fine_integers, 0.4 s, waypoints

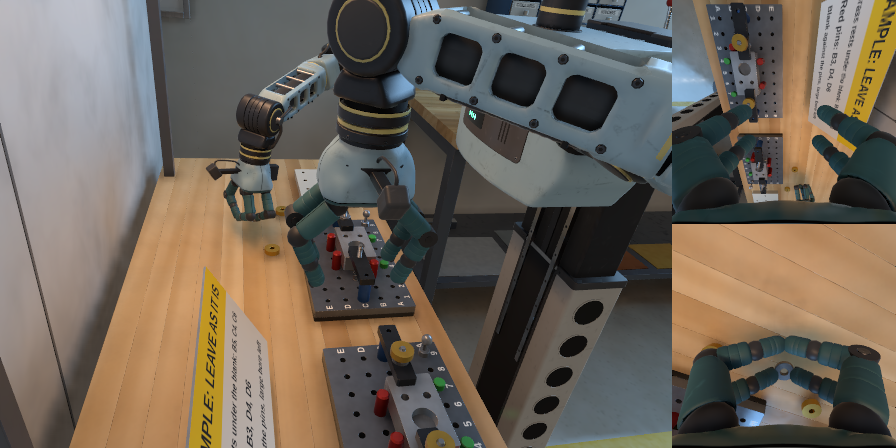R 500 -174 29, 13 6 -99, 40 -91 0, 0, tips 19 -6 109, 19 7 109, -19 14 109, -19 -14 109. L 403 300 251, 0 0 -100, 100 -1 0, 64, tips 19 40 124, 19 -39 124, -19 -40 124, -19 40 124. Base. Camera 513 667 516, -20 -84 -50, -98 18 9
49974,-17425,2884,-30388,-6429,-2179,0,1857,-563,10896,1857,723,10866,-1857,1362,10912,-1857,-1353,10887,40267,30010,25111,-22335,-22089,10,6363,1872,4034,12393,1857,-3949,12409,-1857,-3954,12374,-1857,3985,12396,0,0,0

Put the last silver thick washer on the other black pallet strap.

48891,-16060,4269,-30379,-6422,-2149,0,1857,-567,10785,1857,513,10745,-1857,1058,10751,-1857,-1010,10732,40286,30047,25093,-22190,-22144,25,6284,1874,4052,12394,1857,-3944,12407,-1857,-3928,12350,-1857,4022,12412,3,12,2
